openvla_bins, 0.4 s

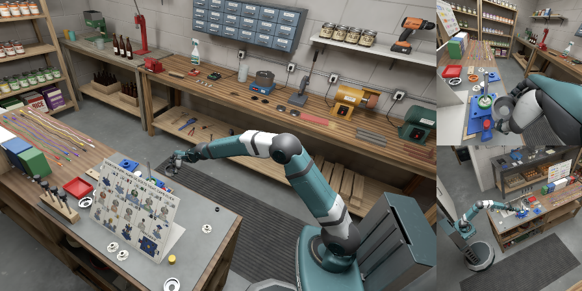R -221 112 1107, -51 77 37, -38 -59 71, 34, tips 15 13 124, 15 80 125, 7 45 63. Base. Camera 1008, 9 -79 -61

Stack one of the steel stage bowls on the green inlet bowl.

72 90 118 129 122 125 51 128 128 128 128 128 128 128 128 128 128 128 128
